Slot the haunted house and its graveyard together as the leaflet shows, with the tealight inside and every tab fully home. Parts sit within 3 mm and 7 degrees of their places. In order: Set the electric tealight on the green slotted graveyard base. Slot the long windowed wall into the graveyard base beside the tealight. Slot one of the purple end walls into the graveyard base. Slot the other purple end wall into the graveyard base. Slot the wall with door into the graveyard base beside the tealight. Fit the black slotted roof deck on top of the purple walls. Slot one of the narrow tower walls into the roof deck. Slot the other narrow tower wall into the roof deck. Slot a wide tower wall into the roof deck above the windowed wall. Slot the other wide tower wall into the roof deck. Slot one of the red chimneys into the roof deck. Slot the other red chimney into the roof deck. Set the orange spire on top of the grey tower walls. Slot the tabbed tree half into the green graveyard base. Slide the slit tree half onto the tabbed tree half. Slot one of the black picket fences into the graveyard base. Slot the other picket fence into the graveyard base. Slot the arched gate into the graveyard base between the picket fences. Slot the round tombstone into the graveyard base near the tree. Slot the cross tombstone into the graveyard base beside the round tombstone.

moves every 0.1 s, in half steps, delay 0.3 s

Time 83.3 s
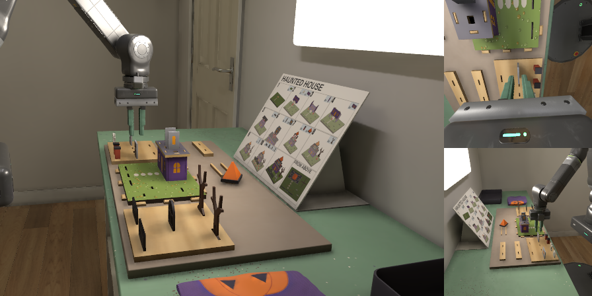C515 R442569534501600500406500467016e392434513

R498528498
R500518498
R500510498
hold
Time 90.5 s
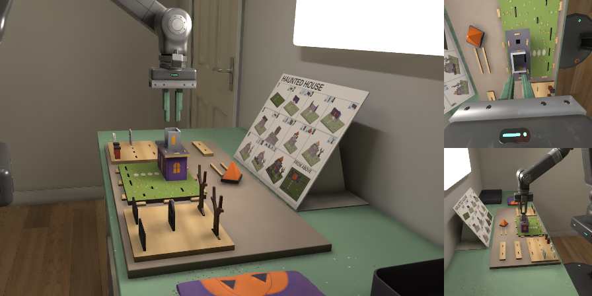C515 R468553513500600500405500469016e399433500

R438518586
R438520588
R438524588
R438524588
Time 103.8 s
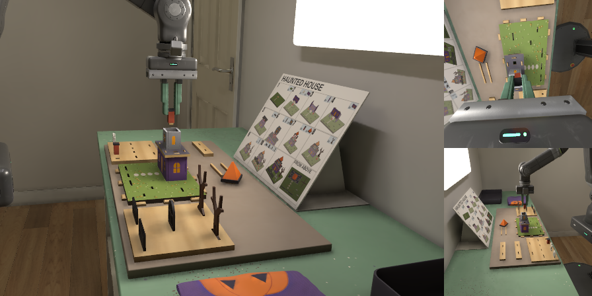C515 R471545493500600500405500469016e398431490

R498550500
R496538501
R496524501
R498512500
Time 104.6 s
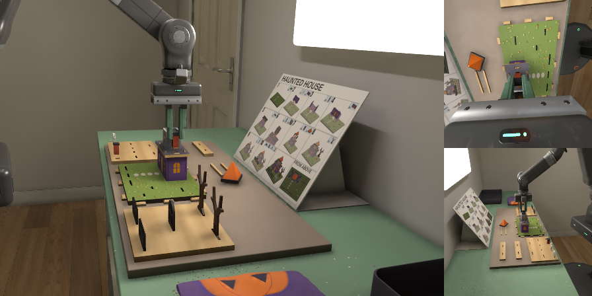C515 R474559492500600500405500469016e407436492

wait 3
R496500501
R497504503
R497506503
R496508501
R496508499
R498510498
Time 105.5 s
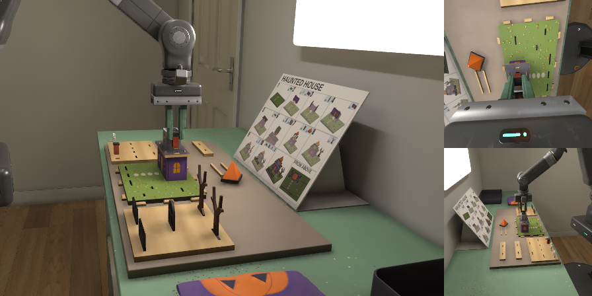C515 R474560492500600500405500469016e407436492

R498510500
R498506500
hold
hold
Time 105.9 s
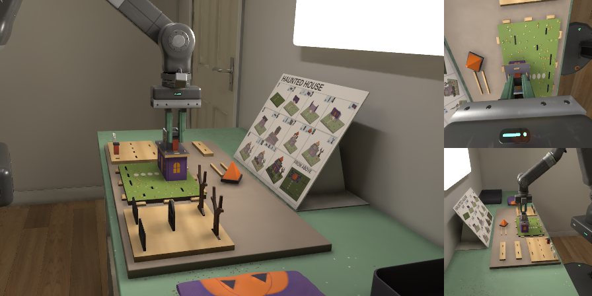C515 R473562492500600500405500469016e408437492

R498502500500500500512
hold
hold
hold
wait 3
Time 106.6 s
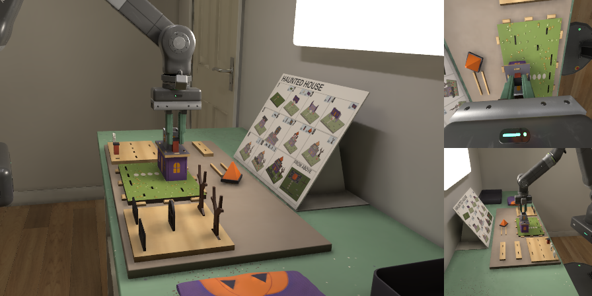C515 R473563492500600500405500469017e409437492

hold
R498482500
R498466500
R498458500
R496458501
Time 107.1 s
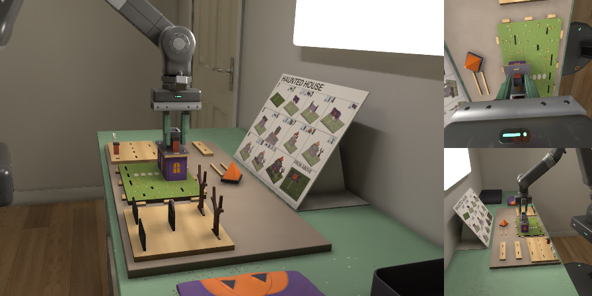C515 R473563492500600500405500469028e409438493

R488466509
R478478519
R459490538
R443498554
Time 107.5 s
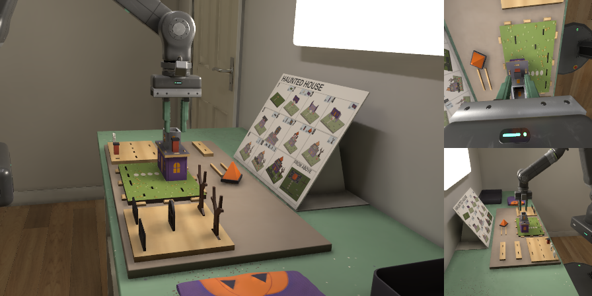C515 R473554492500600500405500469028e405434491

R429504565
R424512571
R423518575
R423524575
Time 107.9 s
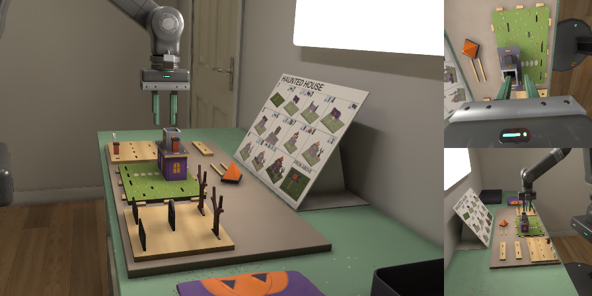C515 R464553502500600500405500469028e398431494

R422528573
R422532573
R423534575
R424536573
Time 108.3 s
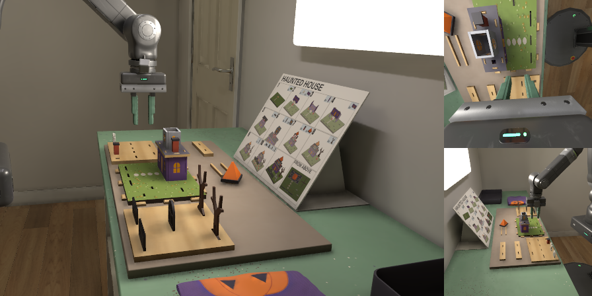C515 R448557518500600499405500469028e390429500

R436536560
R449538546
R468538530
R481536517
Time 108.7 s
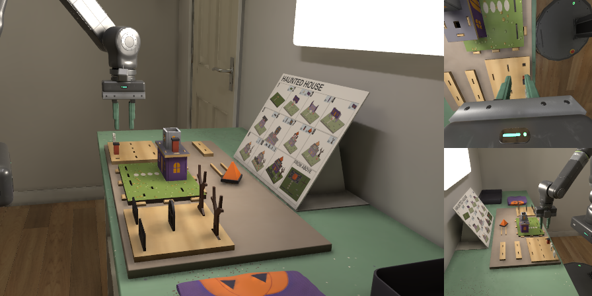C515 R432565533500600499405500469028e385430510

R493532506
R498530500
R500526498
R498522498
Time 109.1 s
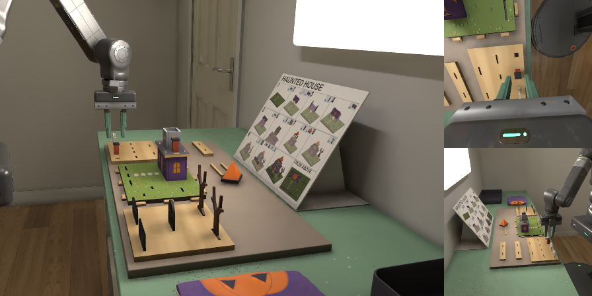C515 R426573539500600499405500469028e386433518

R498516498
R500510498
hold
hold
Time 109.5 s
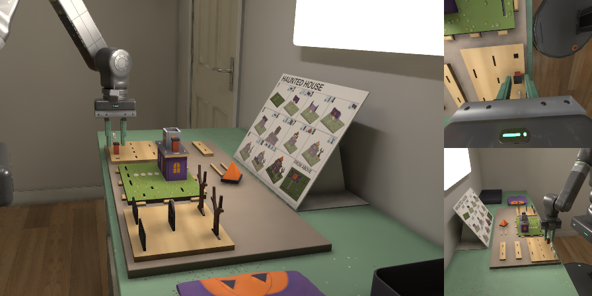C515 R426579540500600500405500469028e389436522

hold
hold
hold
hold
hold
R500500498500500500472
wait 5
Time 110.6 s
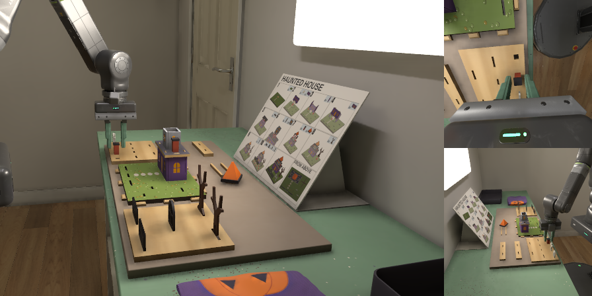C515 R426580539500600500405500469028e390437523

hold
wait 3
R500484498
R500470498
R508462492
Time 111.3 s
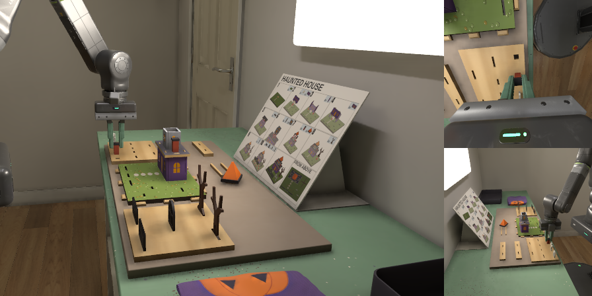C515 R426580539500600500405500469016e390437523

R521460485
R539458473
R555458463
R567458454
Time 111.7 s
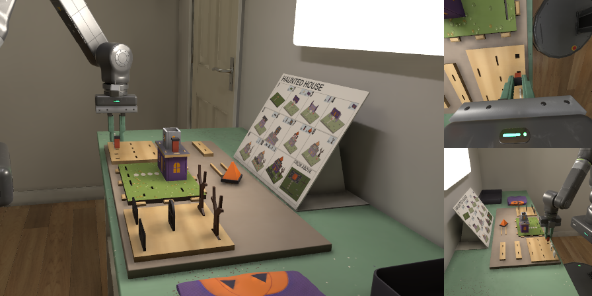C515 R427574538500600500405500469016e388435519

R575458450
R578460447
R578464447
R578468447
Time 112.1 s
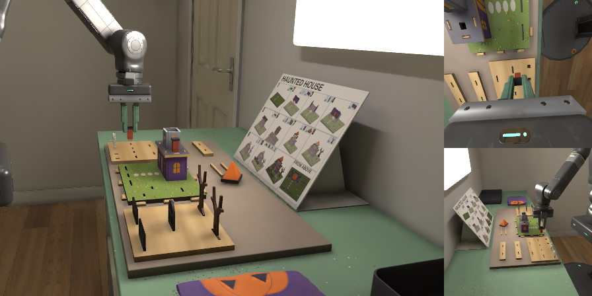C515 R440565530500600500405500469016e389432511

R575472450
R564476457
R548482467
R530488479
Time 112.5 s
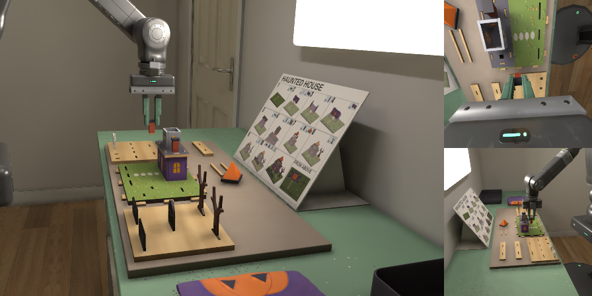C515 R457557519500600500405500469016e394432503

R516496488
R507506496
R502516500
R498520500
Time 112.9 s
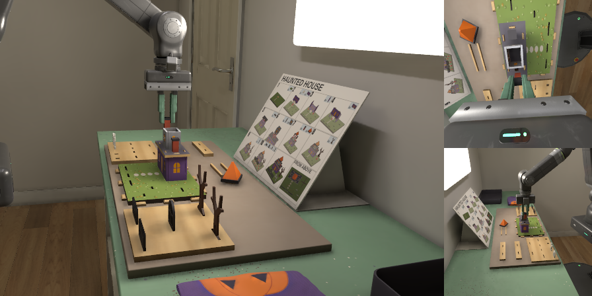C515 R466554513500600500405500469016e399433500

R496520499
R498514498
R500510500
hold
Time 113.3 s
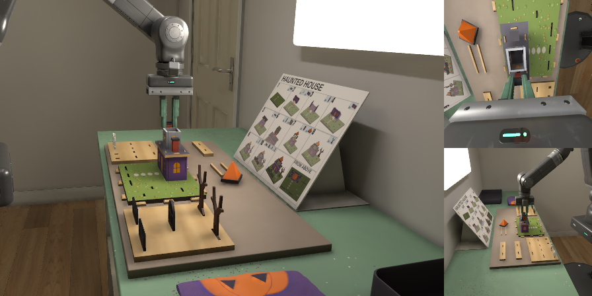C515 R467558513500600500405500469016e401434501

hold
hold
R498498498
hold
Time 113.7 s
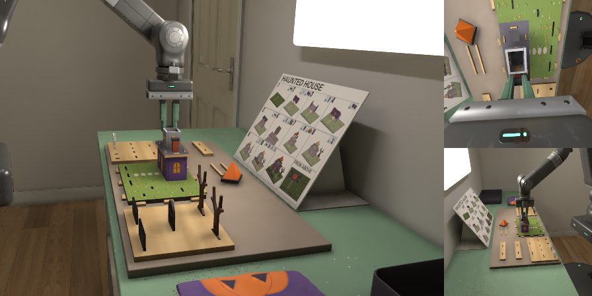C515 R467560513500600500405500469016e403435501

R496502499
R496506501
R498508500
R498508500
R498508498
R498508498
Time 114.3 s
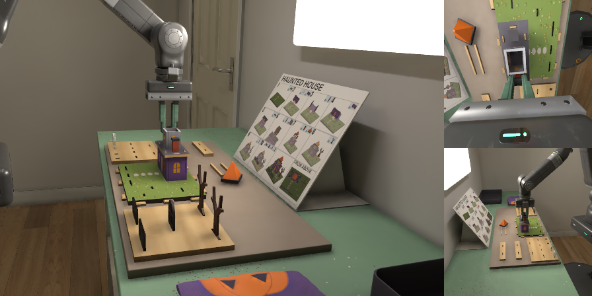C515 R467561513500600500405500469016e403436502

R500506498
R498502500
hold
hold
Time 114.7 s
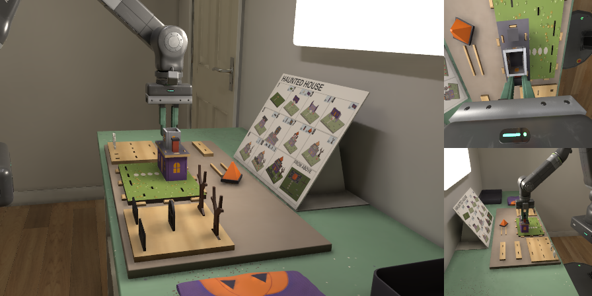C515 R467563513500600500405500469016e404436502

R498502498500500500512
hold
hold
hold
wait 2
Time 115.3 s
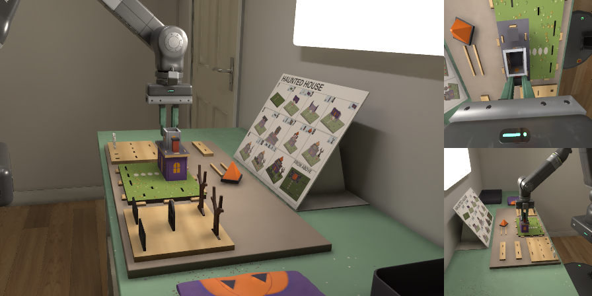C515 R467563513500600500405500469017e404437502

hold
R498498500
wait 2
R498482498500500500530
R498466498
R498458500
R502458500500502500500
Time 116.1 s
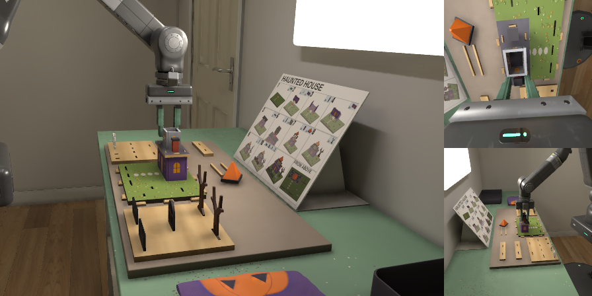C515 R467563513500600500405500469028e404437502

R513466495500506500500
R526478488500510500500
R549490481500518500500
R570498474500526500500
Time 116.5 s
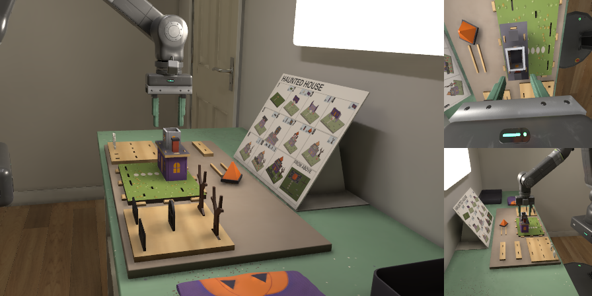C515 R467555513500600500405500469058e400434500

R587506466500534500500
R596514464500538498500
R600522463502538498500
R596528464502536500500
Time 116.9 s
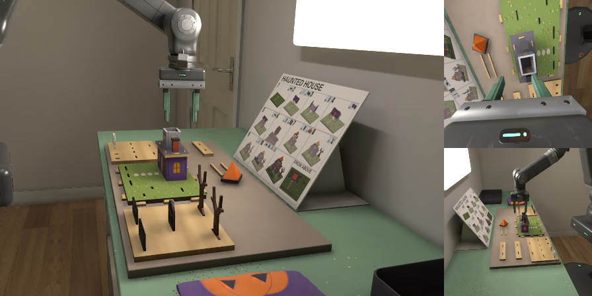C515 R477552509500600500402500482058e405436499

R581534467500532500500
R562536476500524498500
R540536485500516498500
R523536491500508498500
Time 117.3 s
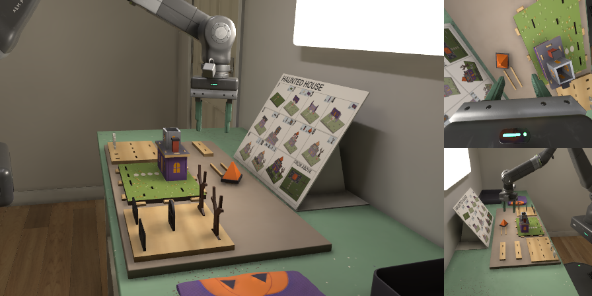C515 R498557501499600501400499509058e421447496

R508532498500504498500
R500526500
R496518501
R498510500
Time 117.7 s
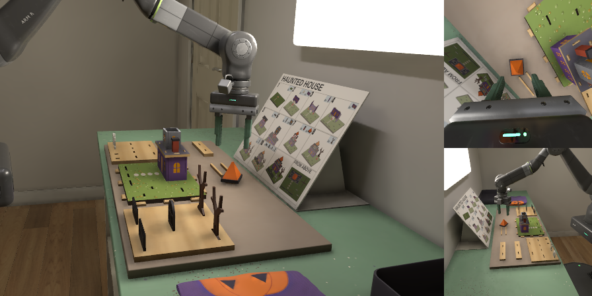C515 R508565497500600500403499522058e430457496

R498504500
hold
hold
hold
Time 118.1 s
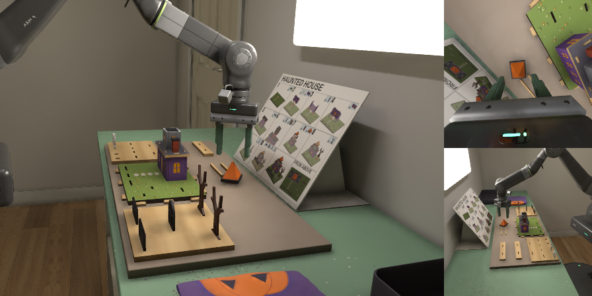C515 R509570497500600500403500523058e432459496

hold
hold
R497496503
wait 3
R498504500504500501500
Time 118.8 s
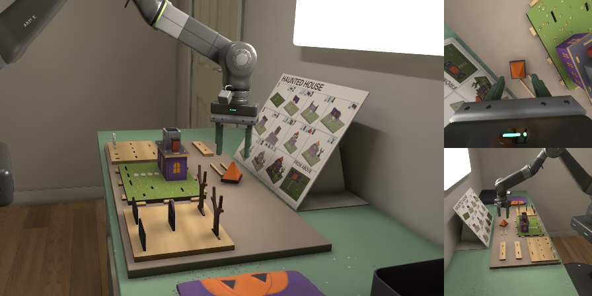C515 R508570497500600500403500523058e432459496

R498514502509502502500
R498538500
R498560500
R498566500
R498554500
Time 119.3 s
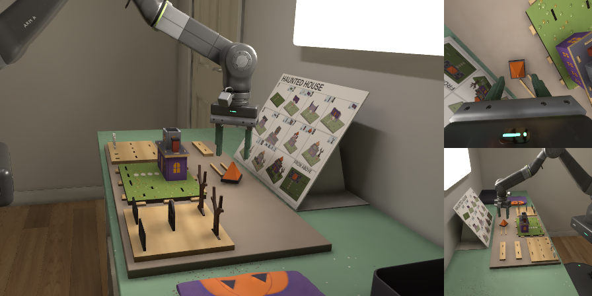C515 R508571497499600503403499524058e433459495

R498532498
R498514498
hold
hold
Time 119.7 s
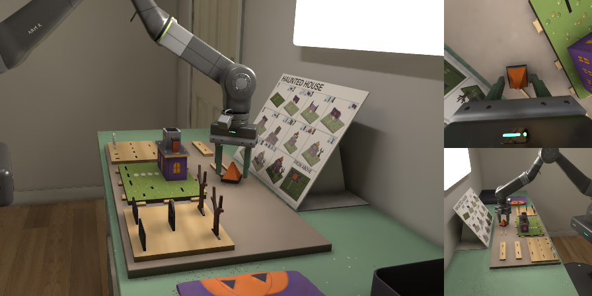C515 R509584497499600504403498524058e437466496

hold
R498498500500500500460
R498498500500500500460
R498498500500500500460
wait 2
R498498500500500500490
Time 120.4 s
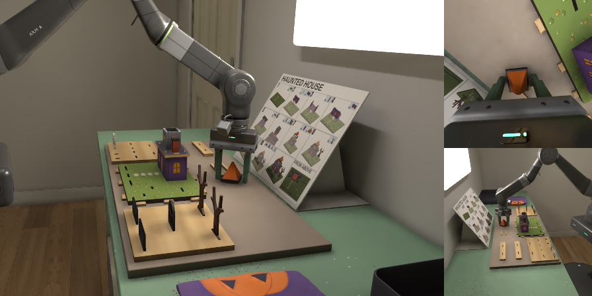C515 R509586497499600504403498524058e438467496

R498498500500500500490
R498498500500500500490
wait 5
R498482500
R498464500
R498446500
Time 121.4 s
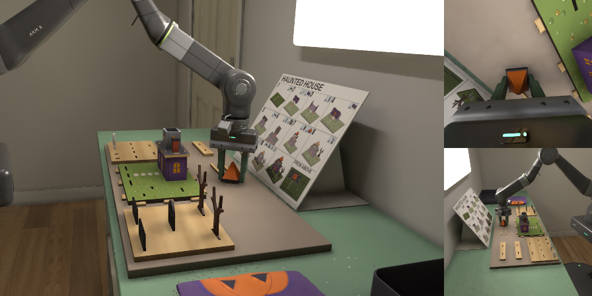C515 R509586497499600504403498524043e438467496

R496438501
R486432501500496500500
R472430504500488500500
R450428507500480500500
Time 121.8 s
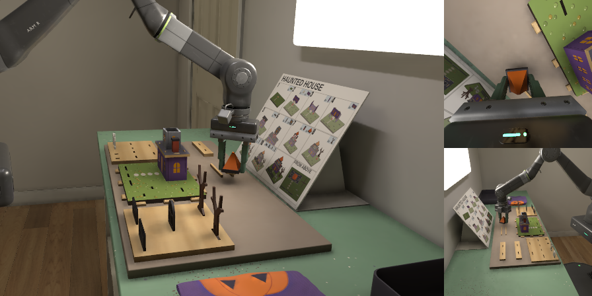C515 R509578497499600504403498524043e436464496

R430428510500474500500
R416434511500468500500
R409444513500462500500
R405460514500460500500
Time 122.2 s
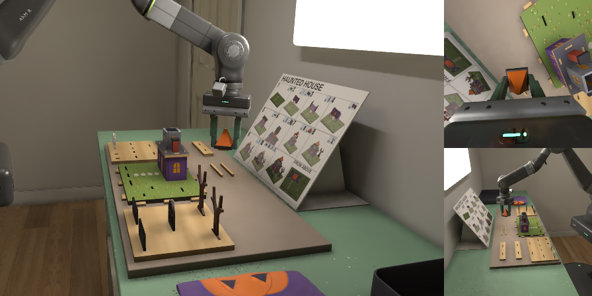C515 R501563498499600504401498514043e427453495

R407472513500462500500
R420484510500470502500
R438492508500476502500
R460500505500484502500
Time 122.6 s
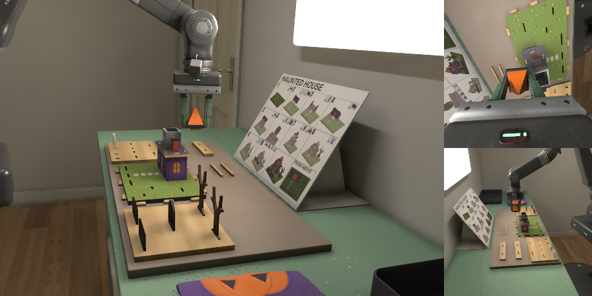C515 R482553501499600504401499486043e411439495

R476502501500490500500
R488506501
R496508501
R498508500
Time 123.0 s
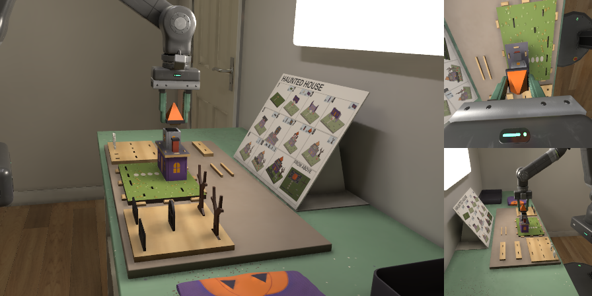C515 R471552503497600504404498471043e402433494

R498506498
R498502498
hold
hold
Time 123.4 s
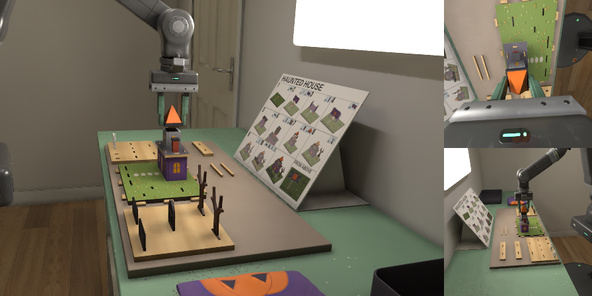C515 R470554503497600503405498470043e402434495

R498500500
R498504500
R498506500
R500508500
R498508498
R498510498
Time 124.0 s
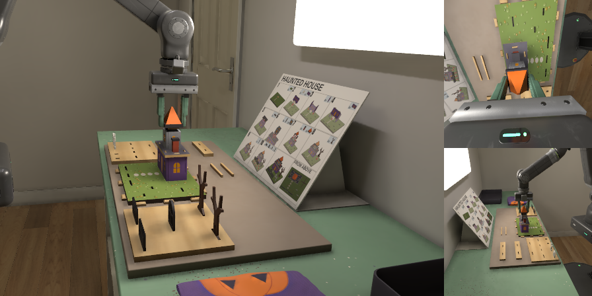C515 R470554503497600503405498470043e403434495

R498508498
R498506500
hold
hold
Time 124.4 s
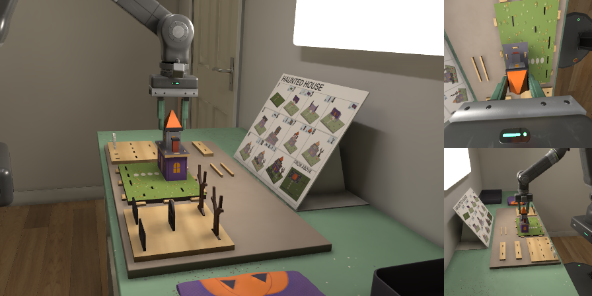C515 R470557503497600503405499470043e404435495

R498498500
hold
hold
hold
R498498498500500500513
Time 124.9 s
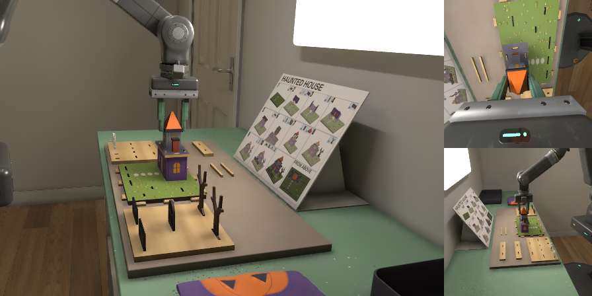C515 R470557503497600503405498470043e404435495

hold
hold
hold
hold
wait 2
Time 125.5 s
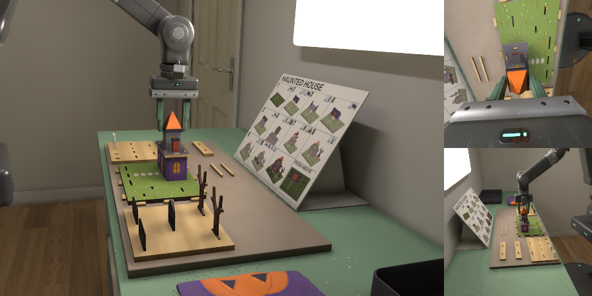C515 R470557503497600503405498470056e404435495

hold
R498484500
R498466500
R498456500
R498456498
R504468489
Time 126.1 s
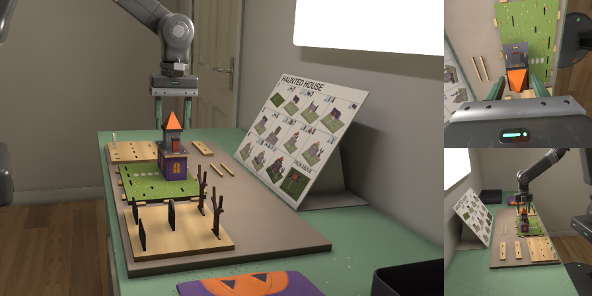C515 R470555503497600503405498470056e404435495

R508482473
R516498451
R524506433498500498500
R530516417
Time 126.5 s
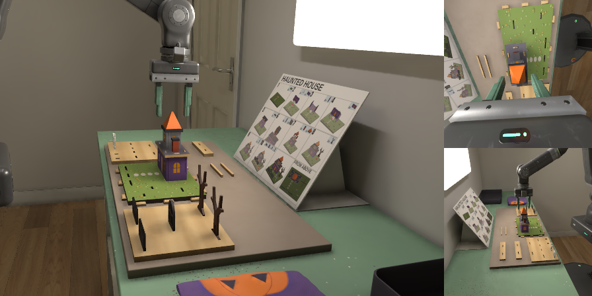C515 R471547501497600503405499470056e399432493

R533522410
R532528407498500498500
R532532407
R532536407
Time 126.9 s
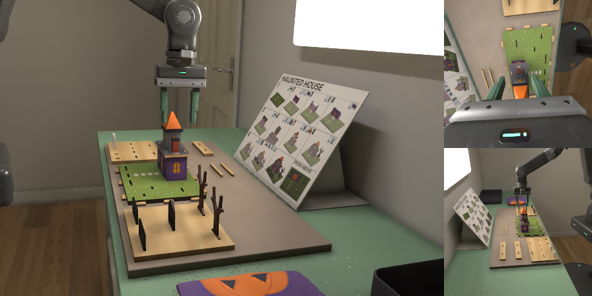C515 R476550486498600503405499470056e404433488

R534536406498500498500
R534536406497498497500
R533538410
R526538424
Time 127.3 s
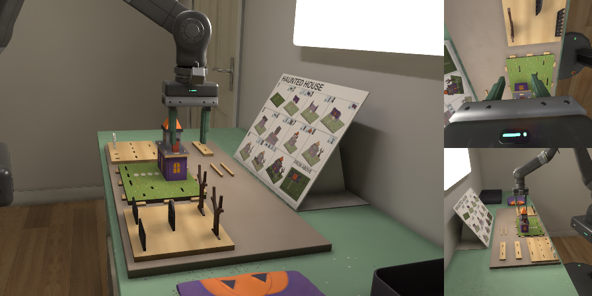C515 R484557466498600502405499470056e413439480

R520536442
R512534462498500498500
R505530478
R500526492
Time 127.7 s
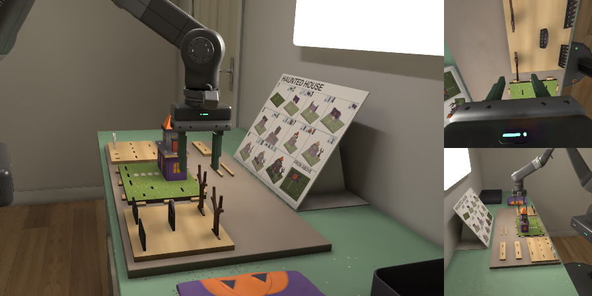C515 R490566448499600501405499469056e422447471

R500522498
R498516500
R497510503
hold
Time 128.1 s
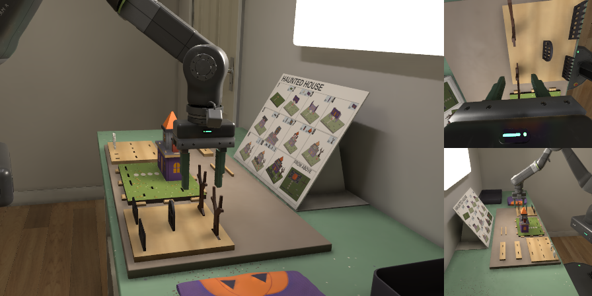C515 R492572444500600500405500469056e427451468

hold
R498498500
hold
R498498500500500500460
R498498500500500500460
R498498500500500498460
hold
R498498500500500500460
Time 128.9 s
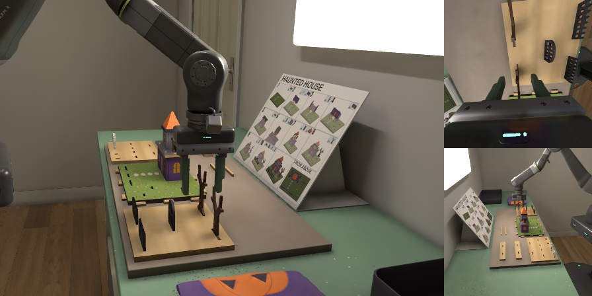C515 R492574444500600500405500469056e428453468

R498498500500500500480
hold
hold
hold
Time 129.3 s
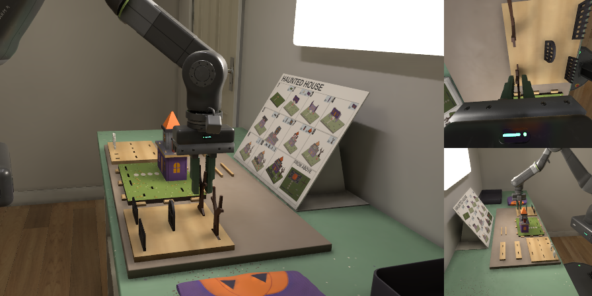C515 R492574444500600500405500469016e428453468

hold
hold
hold
R496480501
R497464503
